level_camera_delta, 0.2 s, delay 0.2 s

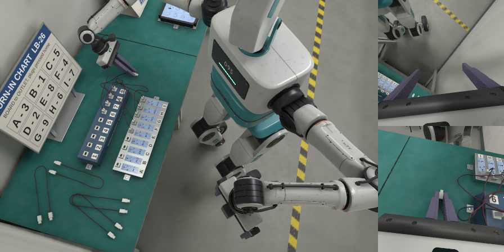R -240 1164 815, 60 79 -13, -22 0 -98, 12. L 142 924 150, 0 100 0, 50 0 -87, 128. Base. Camera 1183, 2 91 42, 100 -2 0

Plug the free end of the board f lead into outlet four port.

R493421474508500528488 L500500500 B500500500
